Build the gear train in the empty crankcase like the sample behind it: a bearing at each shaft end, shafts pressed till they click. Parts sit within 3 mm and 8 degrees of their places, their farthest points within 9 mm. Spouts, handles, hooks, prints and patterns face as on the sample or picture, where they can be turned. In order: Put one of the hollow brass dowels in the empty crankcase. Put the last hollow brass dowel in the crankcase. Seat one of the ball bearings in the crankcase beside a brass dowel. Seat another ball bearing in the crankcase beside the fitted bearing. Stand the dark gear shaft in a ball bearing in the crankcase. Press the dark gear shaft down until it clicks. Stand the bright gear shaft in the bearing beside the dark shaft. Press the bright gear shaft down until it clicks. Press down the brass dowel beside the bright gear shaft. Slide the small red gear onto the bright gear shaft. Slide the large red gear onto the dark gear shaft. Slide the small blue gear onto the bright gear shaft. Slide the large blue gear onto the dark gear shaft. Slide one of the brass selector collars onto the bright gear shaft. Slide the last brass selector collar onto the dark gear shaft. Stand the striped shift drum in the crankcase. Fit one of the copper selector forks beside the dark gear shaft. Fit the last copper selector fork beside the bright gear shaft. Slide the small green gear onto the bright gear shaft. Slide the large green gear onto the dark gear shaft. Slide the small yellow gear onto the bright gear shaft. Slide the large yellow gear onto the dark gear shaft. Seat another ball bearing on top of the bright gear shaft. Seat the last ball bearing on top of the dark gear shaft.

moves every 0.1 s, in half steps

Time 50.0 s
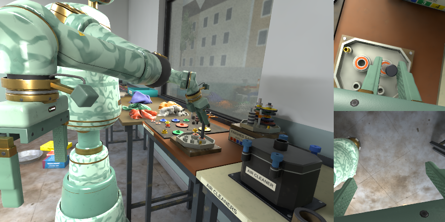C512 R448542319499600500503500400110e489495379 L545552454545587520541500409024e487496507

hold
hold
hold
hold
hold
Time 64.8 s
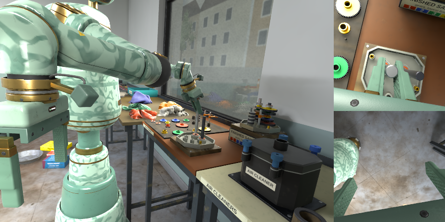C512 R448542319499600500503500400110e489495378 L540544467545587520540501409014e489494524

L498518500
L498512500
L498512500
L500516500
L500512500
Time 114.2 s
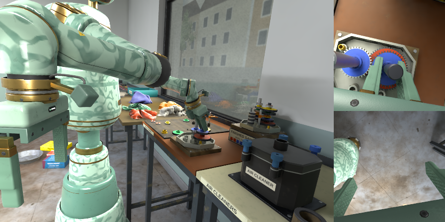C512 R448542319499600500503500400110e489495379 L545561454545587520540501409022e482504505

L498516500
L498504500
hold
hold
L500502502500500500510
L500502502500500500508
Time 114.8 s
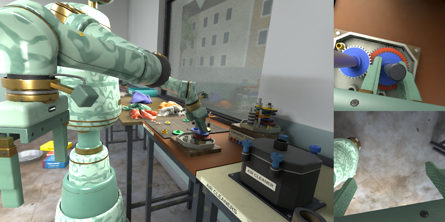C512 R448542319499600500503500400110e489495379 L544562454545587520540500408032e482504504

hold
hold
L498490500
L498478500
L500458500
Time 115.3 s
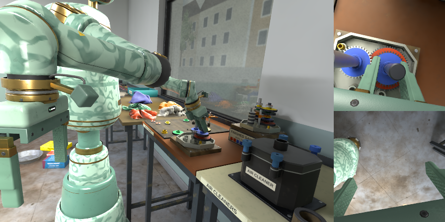C512 R448542319499600500503500400110e489495379 L544561454545587520540500408030e482504505

L500436500
L500416500
L500404502
L498404512e520468514
L500410530
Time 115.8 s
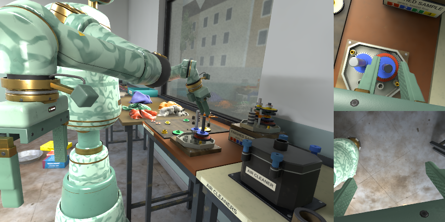C512 R448542319499600500503500400110e489495379 L544538455545587520540500408030e486498508

L502444554
L501494578
L501534592
L501550592
L501552588500498502506
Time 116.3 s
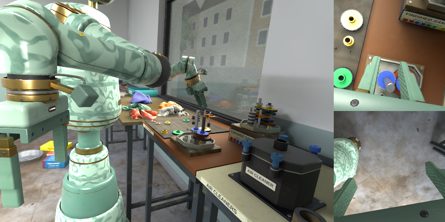C512 R448542319499600500503500400110e489495378 L545536473545587520540500408030e486501527

L501552588
L501554588502500500500
L501554588
L501558582
L499568574
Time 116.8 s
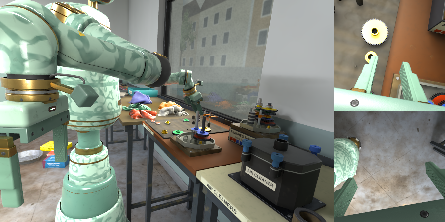C512 R448542319499600500503500400110e489495378 L546553498545587521540501409036e479507546

L500576556
L500578536
L500566518
L500546506
L500526500
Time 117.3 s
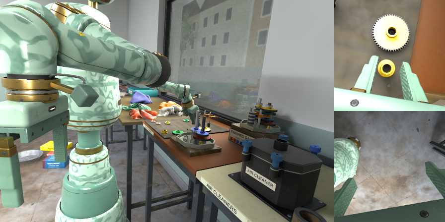C512 R448542319499600500503500400110e489495378 L546571507545587521541501409036e474512550

L500510500
hold
hold
L498504500
L498510500
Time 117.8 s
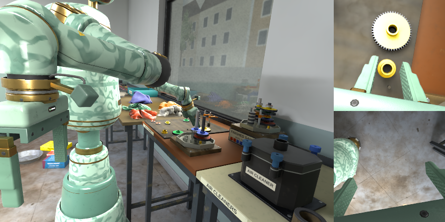C512 R448542319499600500503500400110e489495379 L546573507545587521541501409036e474512549

L498518500
L498520502
L500516500
L500508500
hold
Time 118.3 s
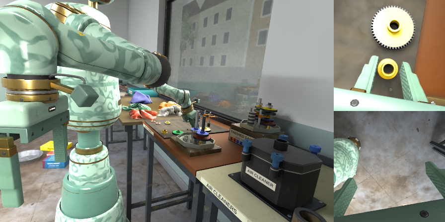C512 R448542319499600500503500400110e489495379 L546577507545587521541501409036e473514548

hold
L500498500500500500464
hold
hold
hold
L498496500
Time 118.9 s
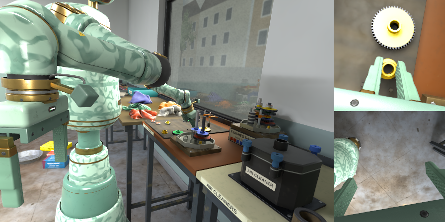C512 R448542319499600500503500400110e489495379 L546577507545587521541501409022e473514548

L498486500
L500472498
L498448492
L496426484
L494418468
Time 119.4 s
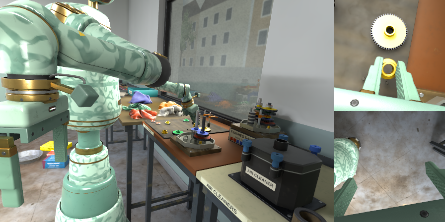C512 R448542319499600500503500400110e489495379 L545567505545587521540501409022e474511550

L492416452
L488422436
L489428426500500500500
L487432422
L487434422
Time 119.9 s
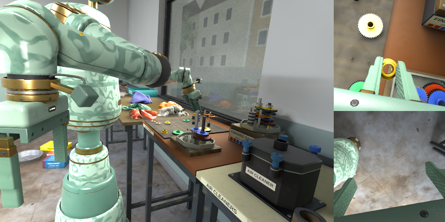C512 R448542319499600500503500400110e489495379 L543546488545587521540501409022e481507539

L487434422
L487438422
L489454426
L488474434
L492500460
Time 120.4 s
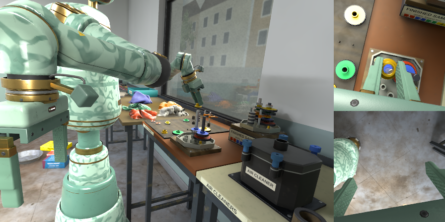C512 R448542319499600500503500400110e489495379 L539533468545587521541501409022e486501522

L498516488
L500516502
hold
hold
hold
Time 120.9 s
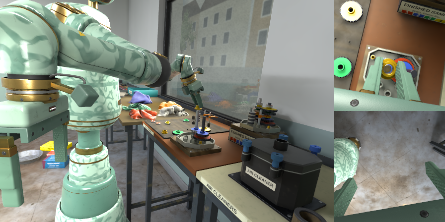C512 R448542319499600500503500400110e489495379 L539535467545587521540501409022e486502520

L498504500
L498508500
L498512500
L498514500
L500518500
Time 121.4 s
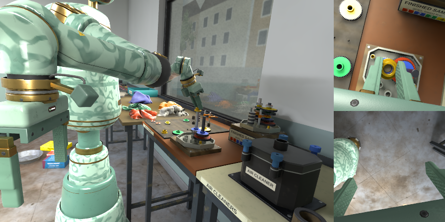C512 R448542319499600500503500400110e489495379 L539538467545587521541501409022e485503520

L498524500
L498528500
L498534500
L498546500
L498554500
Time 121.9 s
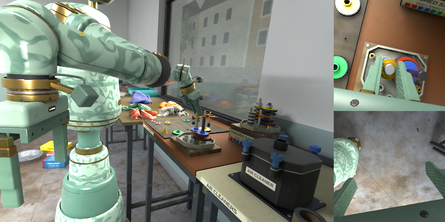C512 R448542319499600500503500400110e489495379 L539547467545587521541501409022e483506521

L498558500
L498556500
L498538500
L498516500
L498504500
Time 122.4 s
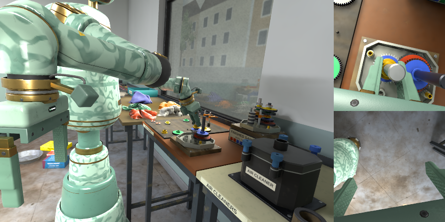C512 R448542319499600500503500400110e489495379 L539559467545587521540501409022e481509520

L498502500
hold
hold
L498502500500500500510
L498502500500500500508
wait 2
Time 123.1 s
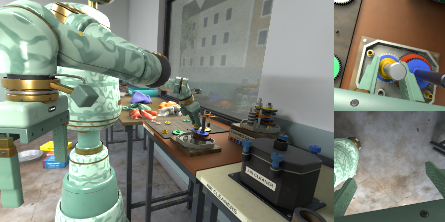C512 R448542319499600500503500400110e489495379 L539559467545587521540501409030e481509520

L500492500
L500478500
L500456500
L500434500
L498414502
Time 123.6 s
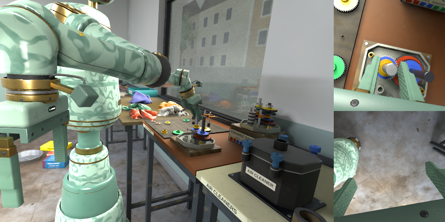C512 R448542319499600500503500400110e489495379 L539548467545587520540501409030e483507521

L496402504
L484422516
L464462534e502498540
L444504548
L434534554
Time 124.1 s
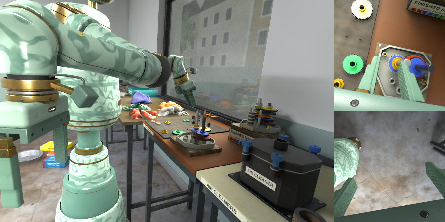C512 R448542319499600500503500400110e489495378 L530537474546587520540500408030e484505528

L426550555
L420550553
L418546551500500502506
L418546551
L426558547e448536552
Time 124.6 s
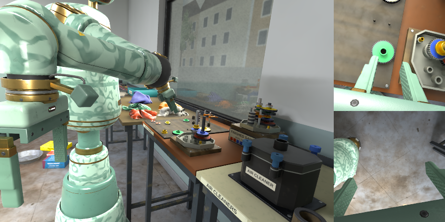C512 R448542319499600500503500400110e489495378 L511548487546587519540500408036e474514546

L436574540
L454584528
L474584516
L488572506
L496552502
